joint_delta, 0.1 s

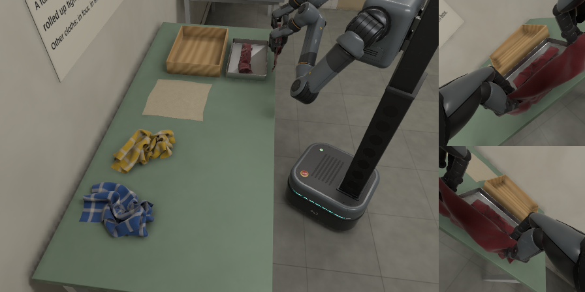R joints 64 66 -77 125 46 -52 56, 538 -67 148, 0 0 -100, 85 52 0, 4, tips 16 29 125, 24 51 125, 6 50 126, -13 41 61. L joints 20 28 -48 132 -3 -115 76, 453 98 148, 0 0 -100, -92 -39 -1, 0, tips 17 -35 124, 24 -51 125, 6 -49 125, -14 -43 56. Torso joints 666. Base. Camera -148 1375 963, 40 -55 -73, -80 -59 1

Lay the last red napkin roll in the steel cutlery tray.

R489522499496511528469496t502511497i500496499m500495497r500500500 L510477479475486499519500t501487496i499508497m500505497r500500501 B500500500
